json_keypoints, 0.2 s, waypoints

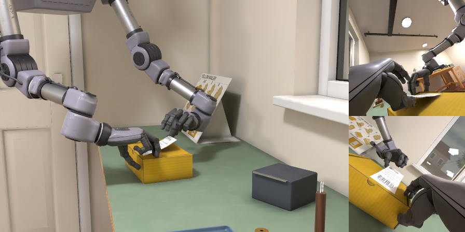R 467 -55 871, 28 44 -85, 45 73 52, 47, tips 15 16 124, 23 77 125, 5 78 125, -11 40 66, -27 38 59. L 436 79 921, 3 -86 -50, -32 47 -82, 42, tips 15 -18 124, 23 -75 126, 5 -75 125, -11 -40 66, -27 -38 60. Base. Camera 1240 -899 1180, -61 78 -16, 79 62 -1
{"right": {"points": [433.1, -106.9, 973.0, 452.1, -79.0, 853.1, 482.3, -30.4, 887.9], "thumb": [14.7, 15.7, 124.2], "index": [23.2, 77.3, 125.1], "middle": [5.0, 78.0, 125.1], "ring": [-11.3, 40.3, 65.8], "little": [-27.0, 37.6, 59.5]}, "left": {"points": [432.1, 182.9, 981.1, 426.3, 93.8, 895.2, 446.1, 64.9, 946.1], "thumb": [14.7, -18.2, 124.4], "index": [23.0, -74.9, 125.7], "middle": [5.0, -75.1, 125.4], "ring": [-11.3, -40.1, 66.2], "little": [-27.1, -37.7, 59.8]}, "base": [0.0, 0.0, 0.000]}

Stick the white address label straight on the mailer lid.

{"right": {"points": [432.2, -108.0, 983.3, 449.4, -80.8, 863.3, 479.0, -33.7, 895.4], "thumb": [14.7, 17.7, 124.2], "index": [23.3, 77.0, 125.0], "middle": [5.0, 76.0, 126.1], "ring": [-11.4, 40.2, 65.6], "little": [-27.1, 37.7, 59.1]}, "left": {"points": [431.8, 183.4, 981.0, 426.1, 94.1, 895.3, 445.7, 65.4, 945.7], "thumb": [15.7, -19.2, 124.4], "index": [22.7, -74.4, 125.7], "middle": [5.0, -74.7, 125.4], "ring": [-11.3, -40.1, 66.3], "little": [-27.0, -38.0, 60.0]}, "base": [0.1, -0.1, 0.000]}
